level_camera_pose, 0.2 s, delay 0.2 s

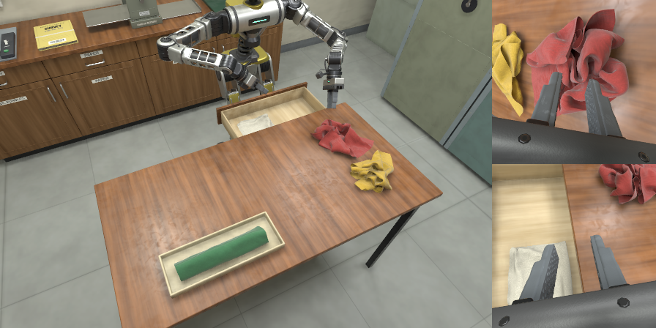R 79 837 1152, 72 68 15, 42 -26 -87, 37. L 399 907 1125, -2 77 -63, -23 61 76, 27. Base. Camera 1845, 0 76 65, 100 -1 0
R520709538572568515542474413037 L600727531498577437477561576027 B500500500

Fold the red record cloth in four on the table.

L600737518498584445481554582024
